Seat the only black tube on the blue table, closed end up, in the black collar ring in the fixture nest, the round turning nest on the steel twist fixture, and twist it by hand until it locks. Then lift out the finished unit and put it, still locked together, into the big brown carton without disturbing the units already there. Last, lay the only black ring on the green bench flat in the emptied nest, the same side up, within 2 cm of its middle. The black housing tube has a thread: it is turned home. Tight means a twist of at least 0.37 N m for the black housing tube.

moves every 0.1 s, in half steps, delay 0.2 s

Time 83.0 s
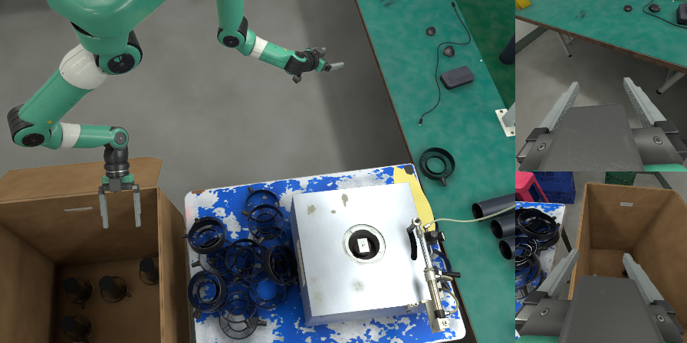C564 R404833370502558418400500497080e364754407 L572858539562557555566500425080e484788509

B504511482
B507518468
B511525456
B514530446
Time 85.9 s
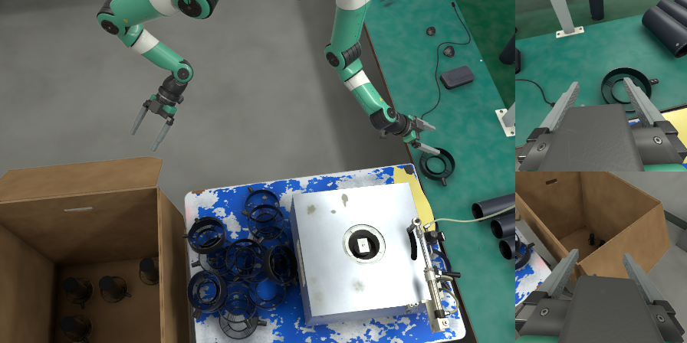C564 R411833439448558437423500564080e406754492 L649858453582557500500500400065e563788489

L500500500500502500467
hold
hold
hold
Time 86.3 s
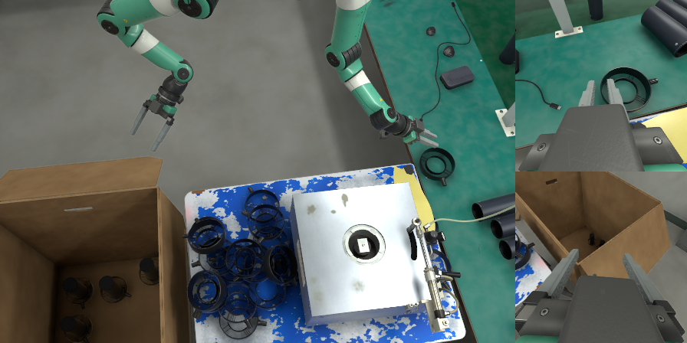C564 R411833439448558437423500564080e406754492 L649858453582557499499500400017e564788489

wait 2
L504506500
L512514500
L523524500
L531534500
L533542500
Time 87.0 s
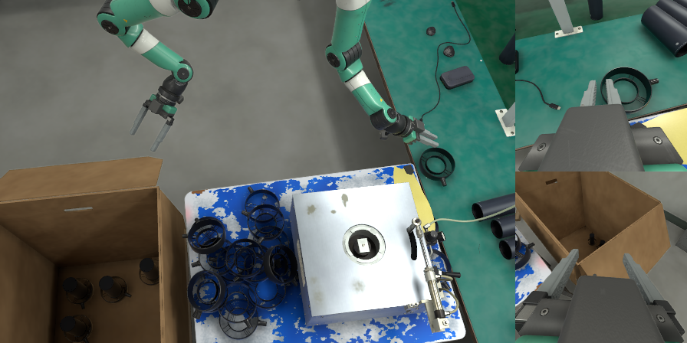C564 R411833439448558437423500564080e406754492 L649859453582557499499500400017e564788488

L526546500
L517544501501498502500
L507538500
L502528499501500502500
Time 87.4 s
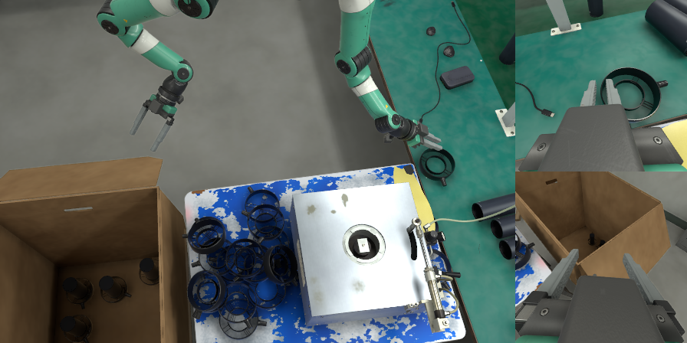C564 R411833439448558437423500564080e406754492 L655867453582557499499500400017e573787480

L499518498
L499510498
hold
L500502500
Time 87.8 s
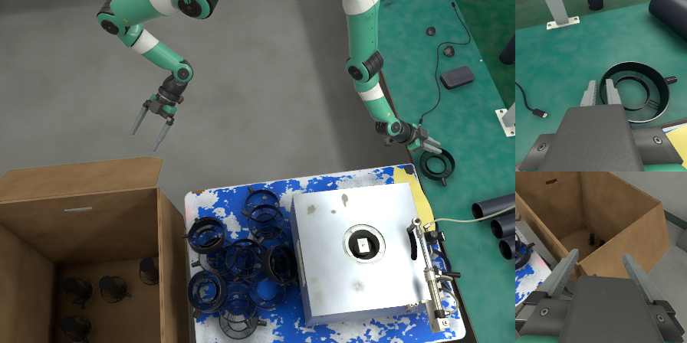C564 R411833439448558437423500564080e406754492 L655871453582557499499500400017e578786475

hold
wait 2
L500500500500500500483
hold
hold
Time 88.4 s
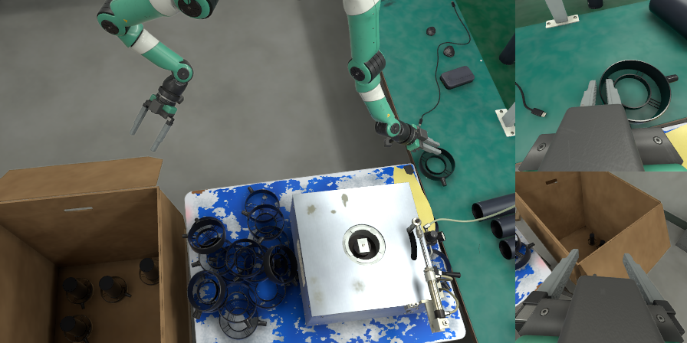C564 R411833439448558437423500564080e406754492 L655872453582557499499500400017e579786475

hold
hold
hold
hold
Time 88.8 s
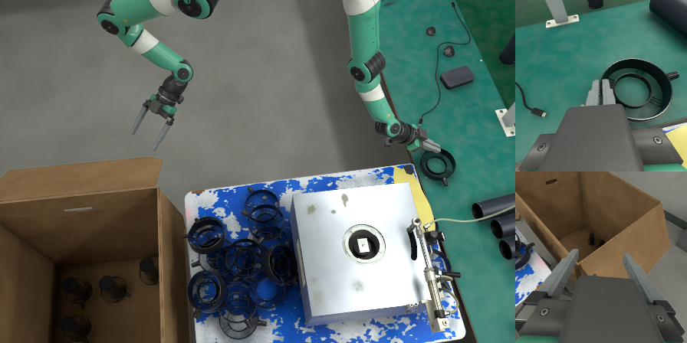C564 R411833439448558437423500564080e406754492 L655872453582557500499500400005e579786475

hold
L500494500
L500488500
L497472499500502500500
L492456498500508500500
L482436495499516498500
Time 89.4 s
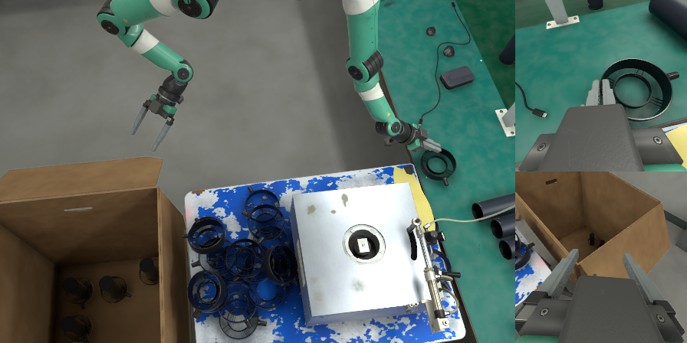C564 R411833438448558437423500564080e406754492 L655870453582557500499501400005e576787478

L470418490499522498500
L459402483499532498500
L447394476499538498500
L435394468499544498500
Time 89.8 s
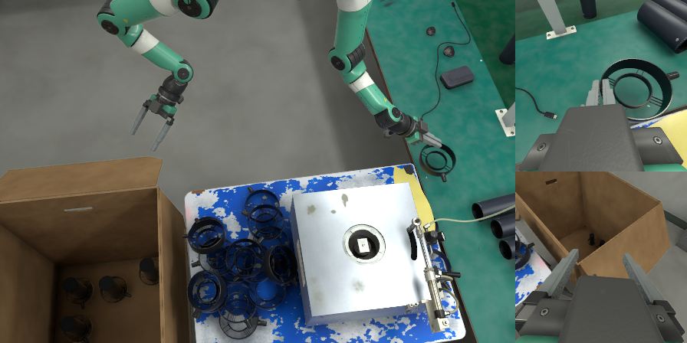C564 R411833439447558437423500564080e406754492 L652860452581558492490500400005e566788487

L426398461499546498500
L420406451499548498500
L414414446499550498500
L408424437499550498500
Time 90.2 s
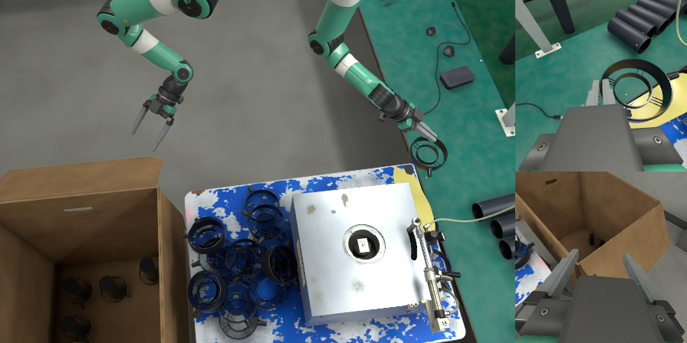C564 R411833439447558437423500564080e406754492 L641842446576558472466500406005e551786500

L407432431499550498500
L403442421499548498500
L403450414499548498500
L404460404500548500500
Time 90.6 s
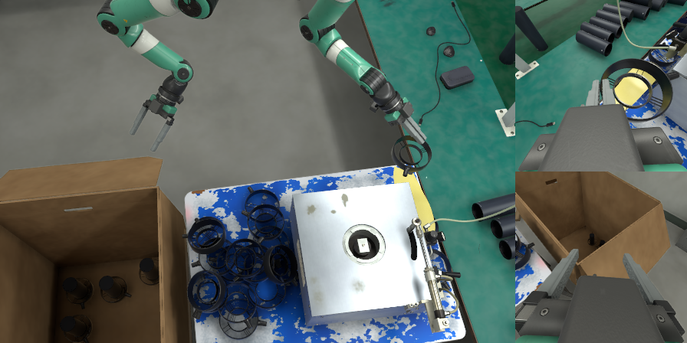C564 R411833439447558437423500564080e406754492 L623828434564557450438500421005e545782511

L404466397500550500500
L409474389500548500500
L415480383498548501500
L421486377501546502500
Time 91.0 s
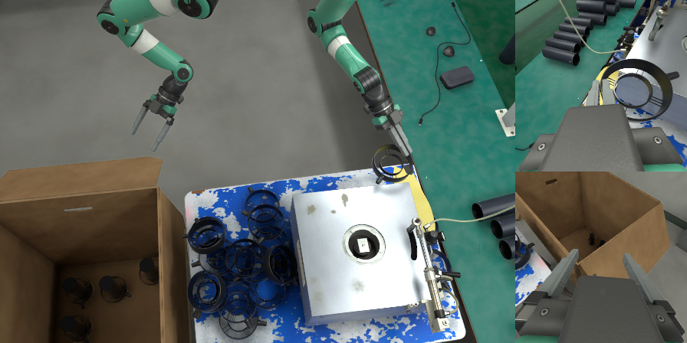C564 R411833439448558437423500564080e406754492 L610822420551557435421501439005e551782514

L429492372501546502500
L436498368501544502500
L446504366500544500500
L457506364500542500500
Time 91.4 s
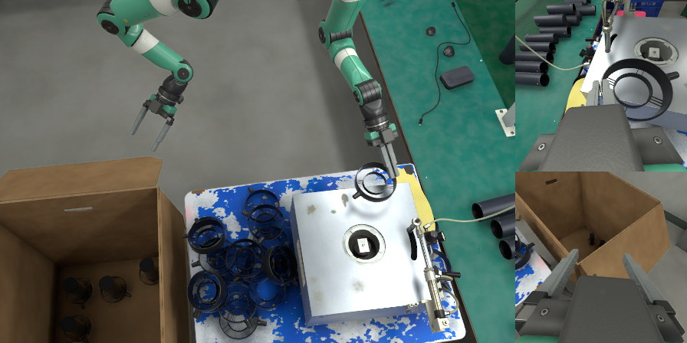C564 R411833439448558437423500564080e406754492 L597820399532557424408500462005e559786506

L466510363500540500500
L476512364501538502500
L483514369501534502500
L490512383500530500500
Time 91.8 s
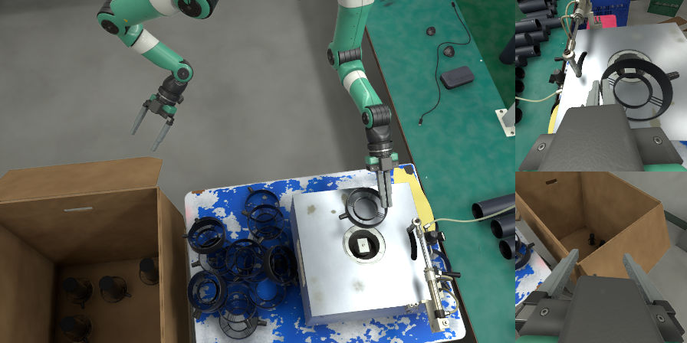C564 R411833439448558437423500564080e406754492 L589821373510557419401500488005e566788482

L496512403500524500500
L499510430500516500500
L501508452501510502500
hold
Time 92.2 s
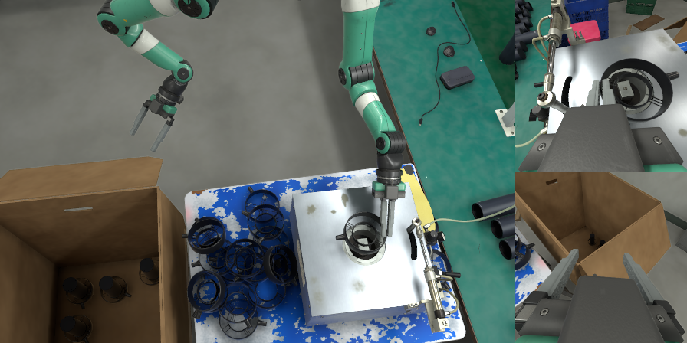C564 R411833438448558437423500564080e406754492 L588823357498557418400500503005e571785468

L501502490
hold
hold
L501504497500502500500
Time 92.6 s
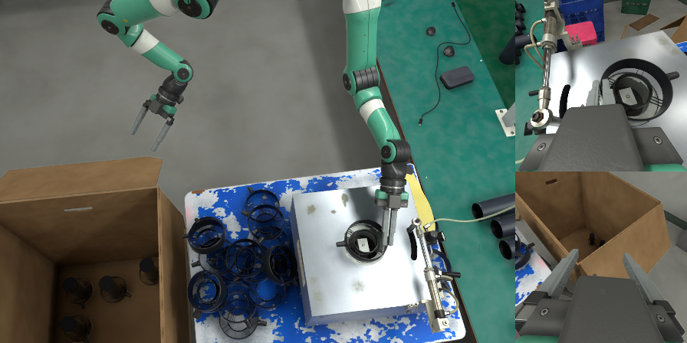C564 R411833439448558437423500564080e406754492 L588824352495557418400500506005e573783461

L501508497500504500500
L501512497
L500518500500504500500
L500522500500504500500
L500524500
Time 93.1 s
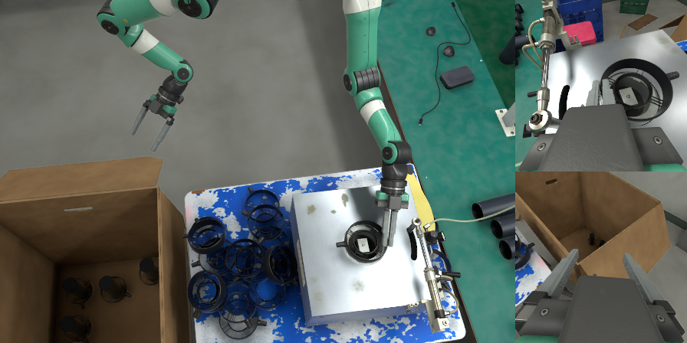C564 R411833439448558437423500564080e406754492 L588825352494557418400500508005e574782460

L500520500500502500500
L500518500
L500514500
hold
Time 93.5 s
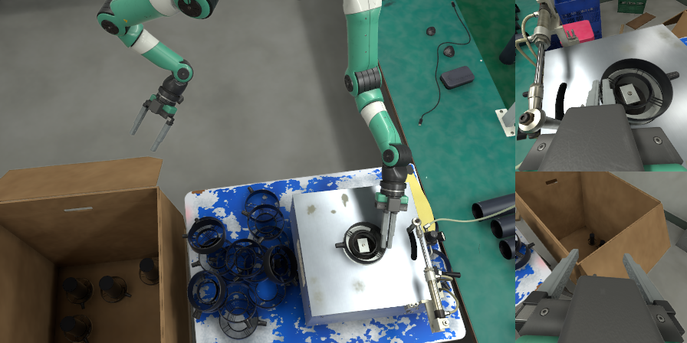C564 R411833439448558437423500564080e406754492 L588828352492557418400500509005e574782459

hold
L498506501
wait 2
L499506503500496500500
L500506504500494500500
